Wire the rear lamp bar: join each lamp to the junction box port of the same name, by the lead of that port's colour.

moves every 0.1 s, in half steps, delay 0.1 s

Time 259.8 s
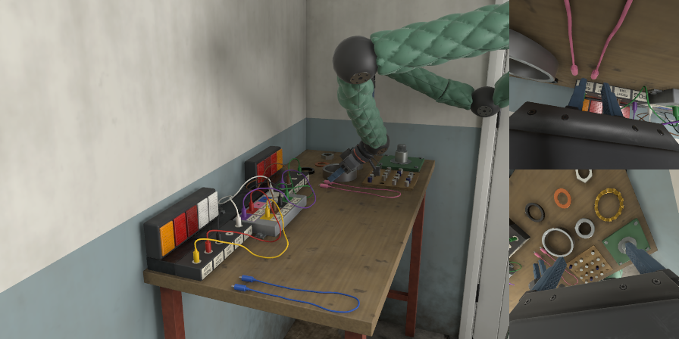C517 R602590739500600500573500568110e718582715 L562642673436570533454500411028e564525560

L481522511
L483524509
L490520505
L498510502
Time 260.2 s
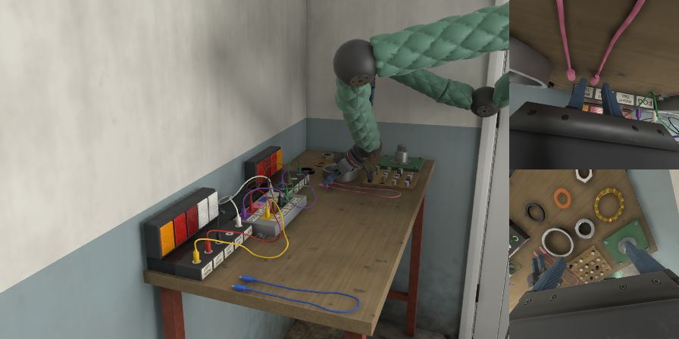C517 R602590739500600500573500568110e718582715 L558647675437571532455500411028e565528563

hold
L502498500
L502496500500500500472
hold
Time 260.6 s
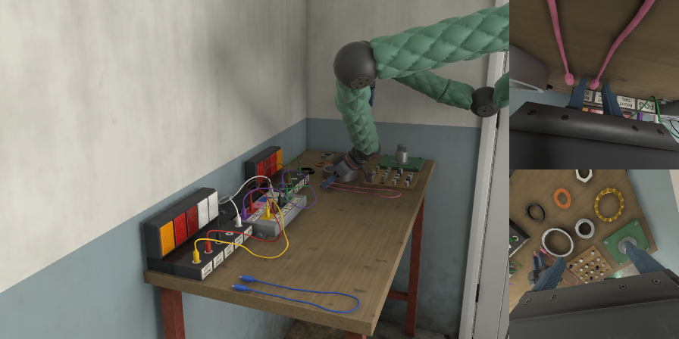C517 R602590739500600500573500568110e718582715 L557649675437570532455500411028e566529564

hold
hold
hold
hold
L502462500502498500500
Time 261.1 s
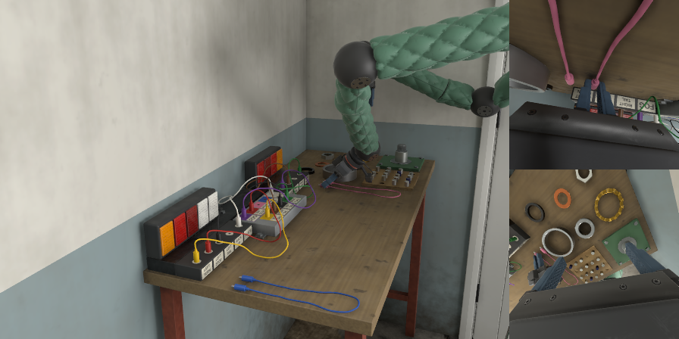C517 R602590739500600500573500568110e718582715 L557649675437571532454500411012e566529564

L502426498506494498500
L500392494517480491500e490460467
L497376488531466484500e491464450
L491368479541452479500e492468430
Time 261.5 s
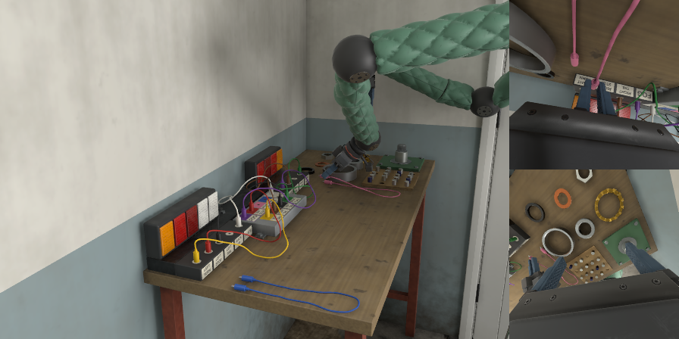C517 R602590739500600500573500568110e718582715 L557637675437571532460506408012e564523558

L482374467546446475500e497484418
L469388448552440473500e502492404
L455408429554438472500e507494393
L446436413554438474500e513500393
